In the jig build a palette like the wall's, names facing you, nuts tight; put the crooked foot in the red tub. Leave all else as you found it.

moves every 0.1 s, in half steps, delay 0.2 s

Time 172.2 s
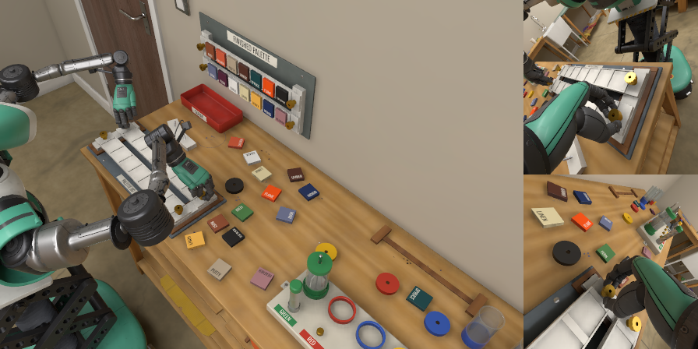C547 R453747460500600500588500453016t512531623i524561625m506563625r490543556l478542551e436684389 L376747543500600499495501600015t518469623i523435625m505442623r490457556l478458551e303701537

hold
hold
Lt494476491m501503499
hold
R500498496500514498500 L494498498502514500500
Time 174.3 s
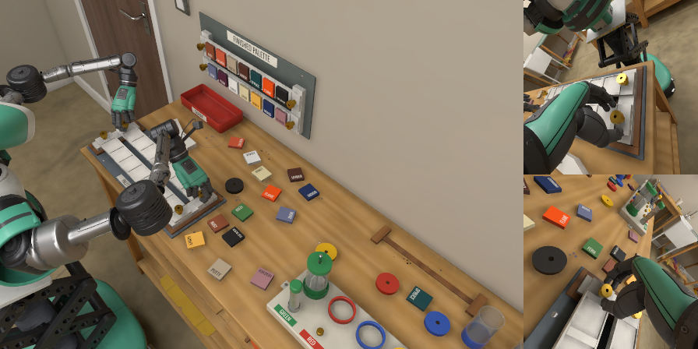C547 R452746459499600500571500430030t514524624i524569625m506567624r490542557l478542552e435681394 L377745542501600499525501597037t516480624i523428625m507428625r490459563l479461557e311700535

R571478467500458500500m500505500r500500504e503494432 L583486441500448502500r500500502e524488492
R587492459500448500500t500494500i500505500m500507500r500501503l500500502e505508418 L599496432502440502500t500505500i500495500m500495500e524494490
R593498459500444498500t500497500i500502500m500503500r500500502e503518414 L599500430502440500500m500497500e524496492
R593498459502442498500t500494500i500505500m500505500r500500502e499522414 L593498435500442498500t500507500i500493500m500493500l501500500e522494492
R587500461502446498500t500496500i500503500l500500501 L579500445500448498500t500503500i500497500m500497500e520494492
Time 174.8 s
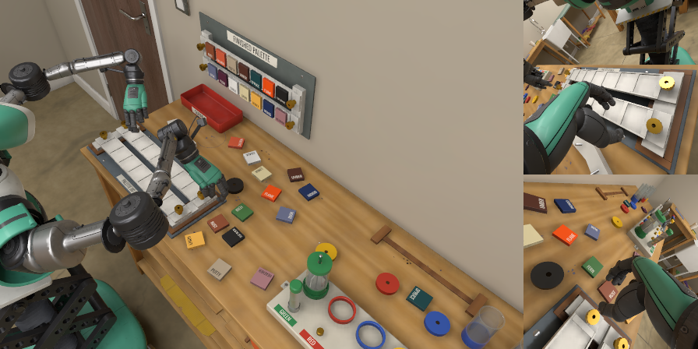C547 R468740452499600499589501455044t515518624i524577625m506577625r490541564l478540557e436681377 L395740530500600500487500599049t515485624i523421625m506421625r490460566l478461560e317697533

R579498463502452498500t500494500i500505500m500505500 L561498459500460498500t500505500i500495500m500495500
R566498471502460498500t500497500l501500501 L538498473500474498500
R548502479500470498500t500497500i500503500m500503500 L518500488
R530500488500482498500 L504500498
R514498494l500499501
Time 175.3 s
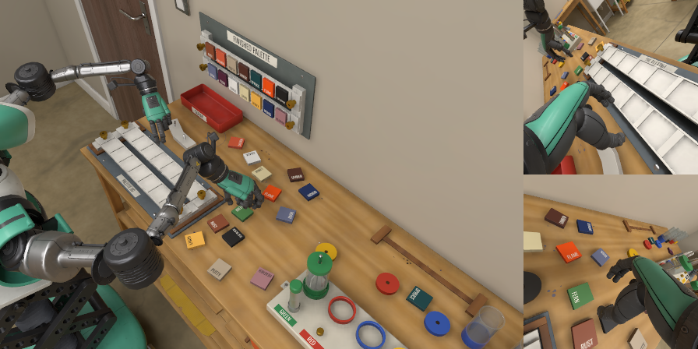C547 R488740443499600500600500496056t515511624i524582625m506583625r490540566l478540558e435687363 L411739518500600500454500589062t515492624i523414625m507415625r490460566l479461560e321696531

R504498498502498500500 L498500500500500500500
hold
hold
hold
hold
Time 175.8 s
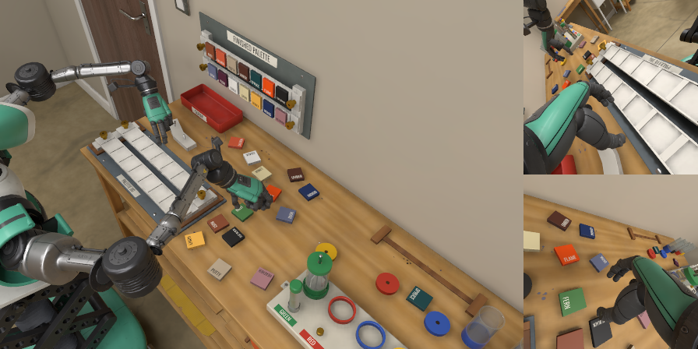C547 R491740442500600500600500501058t515510624i524583625m507584625r490540566l478539559e434688361 L411739518500600500454500589063t515492624i523414625m507414625r490460566l479461560e321696531

R498500502
R498500504
hold
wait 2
B500498500
B502492500
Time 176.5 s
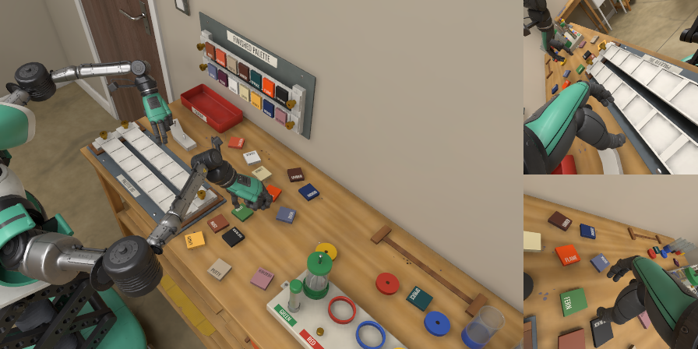C547 R490740442500600500600500501058t515510624i524583625m507584625r490540566l478539559e435688362 L411739518500600500454500589063t515492624i523414625m507414625r490460566l479461560e321696531

B505482500
L504500498 B508471500
B510460500
B513451500
B515444501
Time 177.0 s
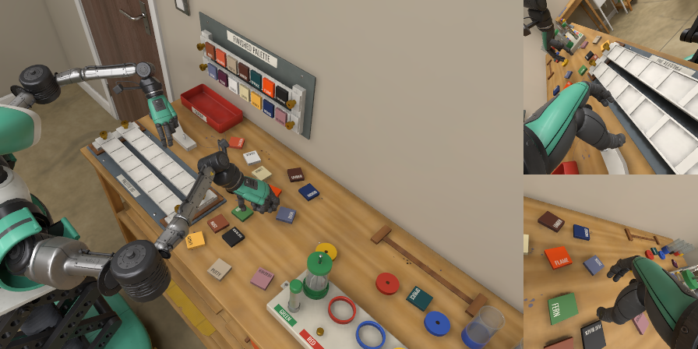C547 R499740437500600500600500501058t515510624i524583625m507584625r490540566l478539559e444688356 L420739513501600500454500589063t515492624i523414625m507414625r490460566l479461560e330696525

B517438501
B517434500
B518432500
B518432500
B517434500
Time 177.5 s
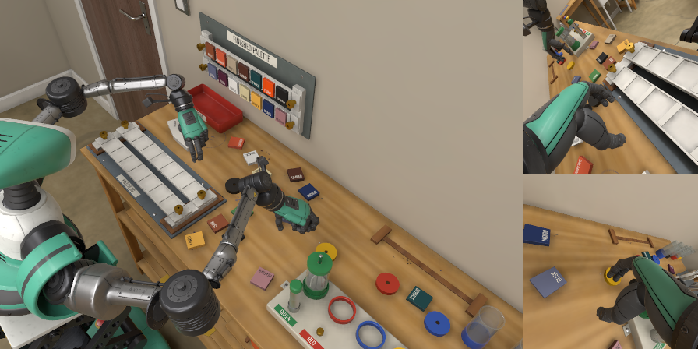C547 R528740419500600500600500501058t515510624i524583625m507584625r490540566l478539559e472688338 L448739495500600500454500589063t515492624i523414625m507414625r490460566l479461560e358696508

B516438500
B515443500
B513450500
B511459500
B508469500
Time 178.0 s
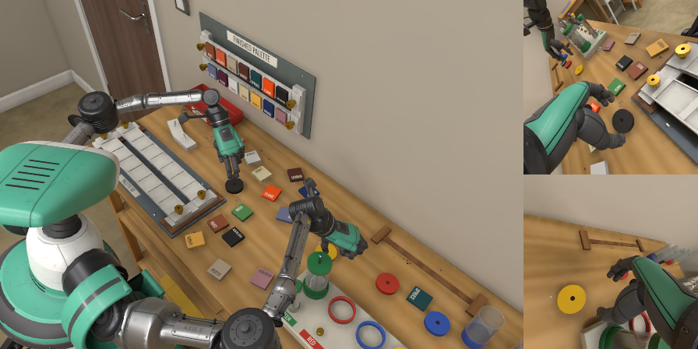C547 R555740401500600500600500501058t515510624i524583625m507584625r490540566l478539559e499688321 L475739477500600500454500589063t515492624i523414625m507414625r490460566l479461560e385696490

B505480500
B502491500
hold
hold
hold
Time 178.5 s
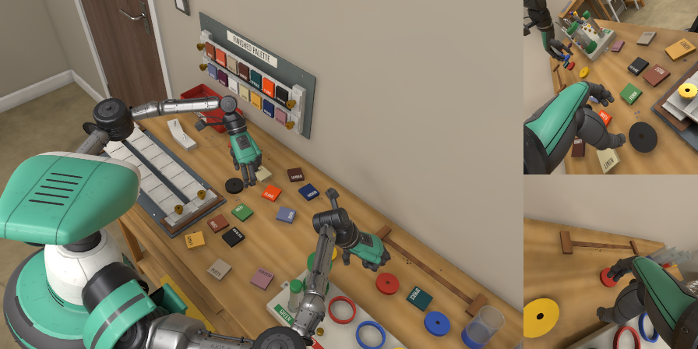C547 R563740396500600500600500501059t515510624i524583625m507584625r490540566l478539559e507688315 L483739472500600500454500589063t515492624i523414625m507414625r490460566l479461560e393696485

hold
hold
hold
hold
R518498492500490500500 L518504488500488500500
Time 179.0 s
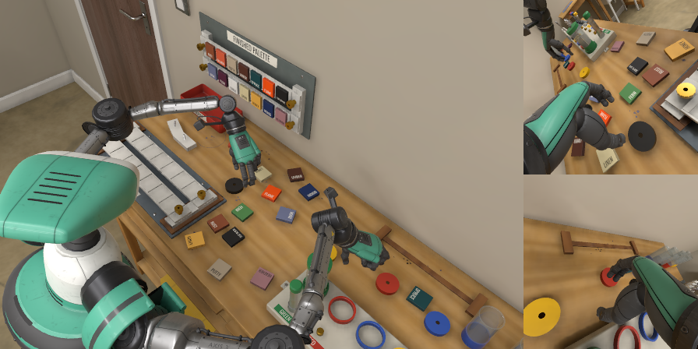C547 R562740396500600500600500501059t515510624i524583625m507584625r490540566l478539559e507688316 L483739472500600500454500589063t515492624i523414625m507414625r490460566l479461560e393696485

R540498483500476500500 L540510471500474500500
R564500473500462500500 L563516453500460500500
R577500467500454500500 L577520443500452500500e532488481
R589500461502448500500 L585522439500446500500e544480473
R593498461502444498500 L585520439502444498500e549474467
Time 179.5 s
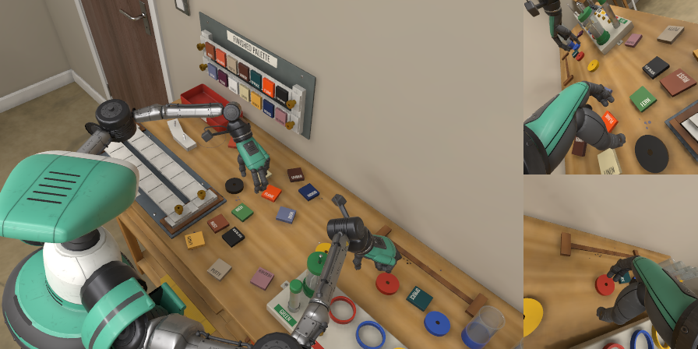C547 R574740392499600499597501525059t515510624i524583625m507584625r490540566l478539559e506691312 L494743464500600500433500574063t515492624i523414625m507414625r490460566l479461560e397695483

R595498460502442498500 L583520441502446498500e549474461
R593502463500444498500 L575518445500450498500
R581518467502454498500 L557514459500462498500
R562536475502464498500 L540508473500474498500
R534542487502478498500 L520502488
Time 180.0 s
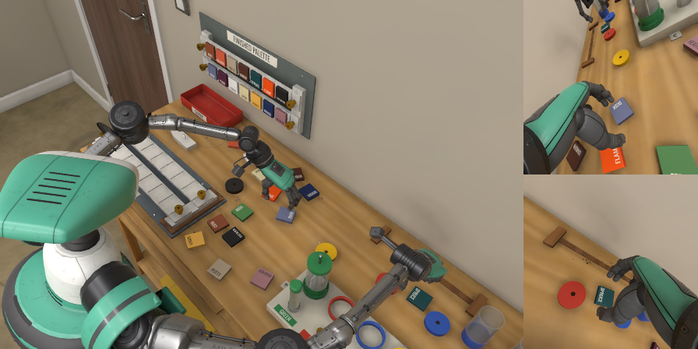C547 R597742382499600500575501566059t515510624i524583625m507584625r490540566l478539559e509695320 L514748450499600500408499539063t515492624i523414625m507414625r490460566l479461560e410690473

R512536496 L506500496
R502520500
R498506500
hold
L500500500500498500500
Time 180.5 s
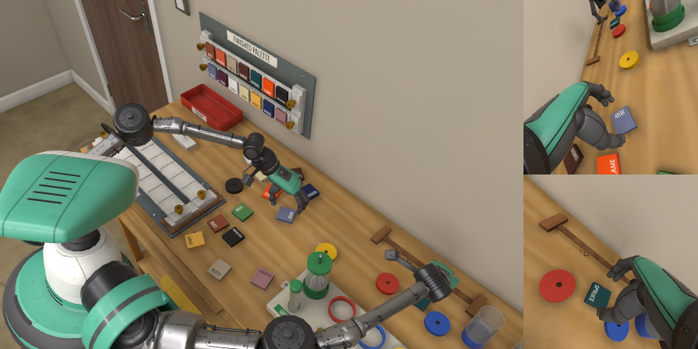C547 R601749380500600500568500573059t515510624i524583625m507584625r490540566l478539559e511700325 L516748449500600500406500534063t515492624i523414625m507414625r490460566l479461560e412689471

R500498500
hold
R500502500 L498502500
R500520498 L500520498
R500540496498500500500 L502540498500502500500
R500546496 L502546498
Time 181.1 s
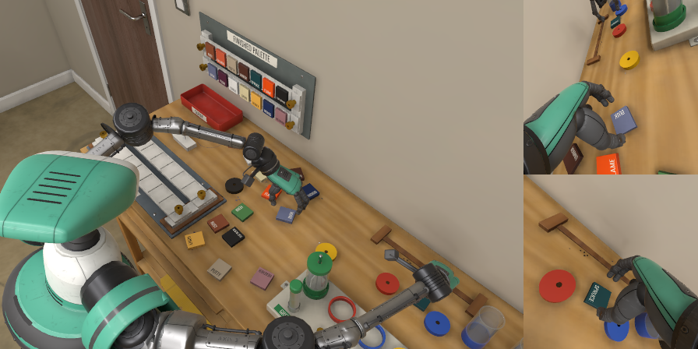C547 R601749380500600500568500573059t515510624i524583625m507584625r490540566l478539559e511700325 L516749449500600500406500533063t515492624i523414625m507414625r490460566l479461560e412689471

R500538498 L502538502
R498520500 L500520500
R498506500 L498506500
Le500490498
Rt500503500i500497500m500498500e500496500 Lt500497500i500503500m500503500
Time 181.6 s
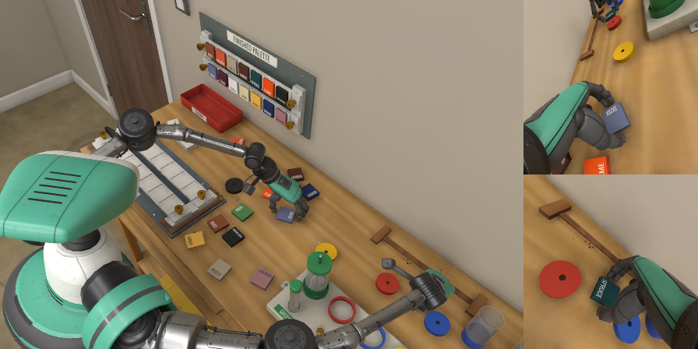C547 R601758379500600499568501573059t515510624i524583625m507584625r490540566l478539559e511703325 L517757449500600500406500534063t515492624i523414625m507414625r490460566l479461560e413694472

Rt500509500i500491500m500492500 Lt500491500i500509500m500508500
R500498500t500503500i500496500m500495500 Lt500498500i500501500m500501500
Rt501510499i500496500m500496499r500500499l501500499 L500500500t500489499i500505500m500505499r500500499l500500499
Rt500501500m500499500r500499500l501500500 Lt501476496i499511499m499511498r500500497l500500497
Rt500504500i500496500m500496500r500500501 Lt500497500i500505500m500505500r500501500l500501500
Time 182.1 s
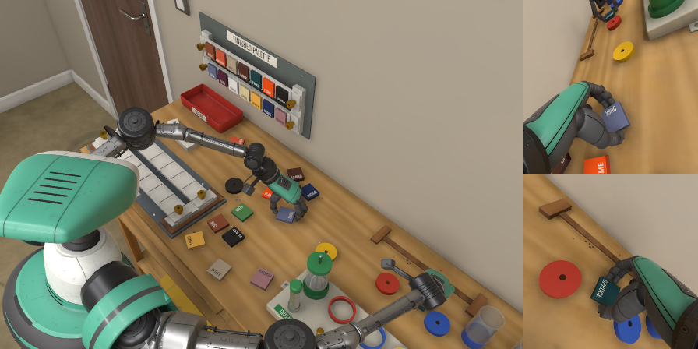C547 R601758379500600499568500573047t515515624i524578625m506578625r490540566l478539559e511703325 L516757449500600500406500534053t515487624i523419625m507418625r490460566l479461560e413693471

Rt500508499r500500499 Lt500494500i500504500m500503500r500500501l500500501
Rt502524495i499489499m499490498r500500497l500500498 Lt502479496i499510499m500510498r500500499l500500499
Rt504537488i498483496m499484495 Lt503464489i499517497m499516495r500500497l501500497
Rr500500497l501500497 Lr500500497l501499497
Ri498480496m500482495r500500497 Li499519496m500518495r500500497l501499498
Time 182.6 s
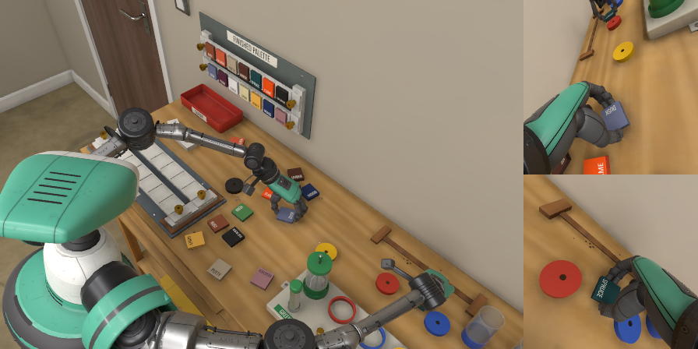C547 R601758379500600499568500573041t515520624i524576625m506576625r490540564l479539558e511703325 L517758449500600500406500534045t515482624i523421625m506421625r490460564l479461557e413693471

Rt503532490i499481496r500500497l501501498 Lt503470492i499517497m500517496r500500497l501499498
Rt502529491i499483496m500484495r500500497l500500498 Lt502473493i499516497m500515496l500500498
Rt502526493i499485497m499486496r500500497l500500498 Lt502476494i498513498m499512497r500499497l500500498
Rt501522495i499488498m499488497l500500498 Lt502480496i499511499m499511498l500500498
Rt501520495i499489498m499490497r500501498l500501498 Lt501483497i499510499m499509498r500499497l500499498
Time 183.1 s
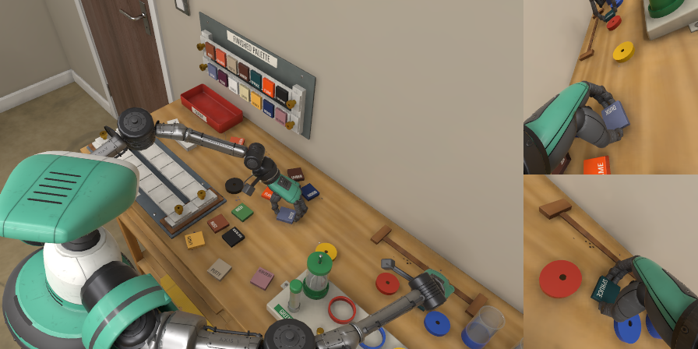C547 R601758379500600499568500573041t515520624i524576625m507576625r490540560l479539554e511703325 L517758449500600500406500534045t515482624i524422625m507422625r490460560l479460554e413693471

Rt501518496i499490498r500501498l500501498 Lt501484497i499509499l500499498
Rt501517497i499491499m500491498 Lt501484497m500508498r500499498
Rt501519496i499490499r499501499l500501499 Lt501482497m500509498l500499499
Rt501522495i499489498m500490497 Lt502479496i499511499m500510498r500498499
Rt502523495r500502499l500501499 Lt502478495i499512498m500511497
hold
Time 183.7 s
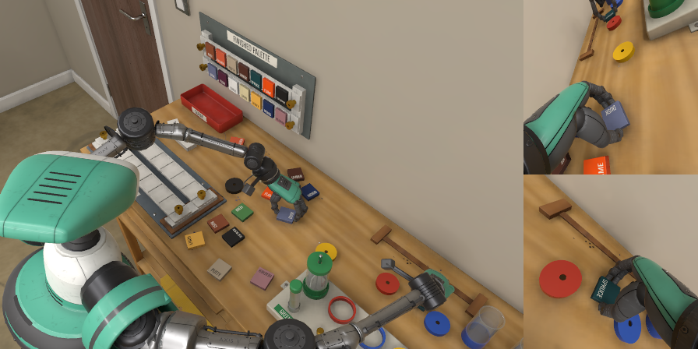C547 R601758379500600499568500573042t515519624i524575625m506576625r490541557l478541551e511703325 L517757449500600500406500534046t515483624i523422626m506422625r490458556l478458551e413693471

R500500498m500489497
Rt502524494i499489498
Lt502477495r499500500
Rm499489497
hold
R500486500 L498484500
R500462498 L498458500
R492434502500496498500 L486428502500508500500
R476414508500492498500 L466410507500520500500
